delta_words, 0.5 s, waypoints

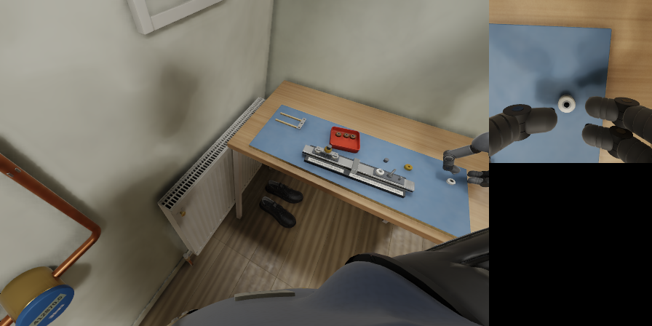R 699 550 390, 1 100 0, 84 -1 -54, 25, tips 0 -25 158, 15 24 160, -15 23 160. Base. Camera 606, 0 78 62, 100 -1 0

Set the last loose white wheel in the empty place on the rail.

R left 9 down 22 near 6 tipaway 0 close 1t500500500i500500500m500500500 B500500500
